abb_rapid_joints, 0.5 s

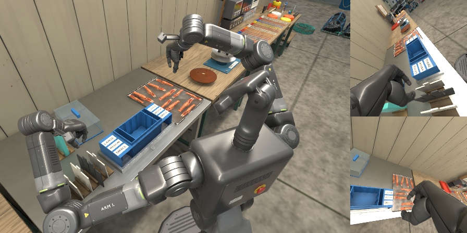R joints 128 7 -78 80 -92 101 -107, 433 53 1308, 0 0 -100, 100 0 0, 19, tips 15 22 124, 15 70 125, 7 44 74, -10 40 66, -21 39 59. L joints 9 72 28 98 101 -99 -40, 353 475 1081, 1 0 -100, -65 76 -1, 8, tips 16 -29 124, 16 -61 125, 7 -44 73, -10 -40 66, -21 -39 59. Torso joints 315. Base. Camera -274 393 1753, 65 -35 -68, -41 -91 7
T_ROB_R: MoveAbsJ [128.0,6.9,-78.4,79.9,-92.4,101.4,-107.2], vmax, fine, tool0;
T_ROB_R: g_MoveTo 19.1;
T_ROB_R: Set_thumb [14.9,22.4,124.2];
T_ROB_R: Set_index [15.2,69.5,125.2];
T_ROB_R: Set_middle [6.5,43.6,73.7];
T_ROB_R: Set_ring [-10.0,40.1,66.1];
T_ROB_R: Set_little [-21.1,38.8,59.3];
T_ROB_L: MoveAbsJ [9.2,71.5,27.6,97.6,101.2,-99.1,-39.5], vmax, fine, tool0;
T_ROB_L: g_MoveTo 8.1;
T_ROB_L: Set_thumb [15.7,-29.1,123.9];
T_ROB_L: Set_index [15.8,-61.0,124.6];
T_ROB_L: Set_middle [6.6,-43.5,73.4];
T_ROB_L: Set_ring [-10.1,-40.2,65.6];
T_ROB_L: Set_little [-21.3,-38.8,59.3];
Set_torso [315.2];
Set_base [0.0,0.0,0.0];

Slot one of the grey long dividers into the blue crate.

T_ROB_R: MoveAbsJ [128.1,6.8,-78.4,79.7,-92.3,101.5,-107.4], vmax, fine, tool0;
T_ROB_R: g_MoveTo 19.3;
T_ROB_R: Set_thumb [14.9,23.4,124.6];
T_ROB_R: Set_index [15.1,70.9,125.5];
T_ROB_R: Set_middle [6.5,43.6,74.8];
T_ROB_R: Set_ring [-10.4,40.1,66.1];
T_ROB_R: Set_little [-20.8,38.8,59.1];
T_ROB_L: MoveAbsJ [1.3,69.1,27.7,95.0,102.5,-98.0,-54.7], vmax, fine, tool0;
T_ROB_L: g_MoveTo 10.2;
T_ROB_L: Set_thumb [14.6,-29.2,124.9];
T_ROB_L: Set_index [15.2,-64.8,125.1];
T_ROB_L: Set_middle [6.0,-43.6,73.2];
T_ROB_L: Set_ring [-9.8,-40.3,66.3];
T_ROB_L: Set_little [-20.8,-39.3,59.6];
Set_torso [314.1];
Set_base [0.0,0.1,0.0];
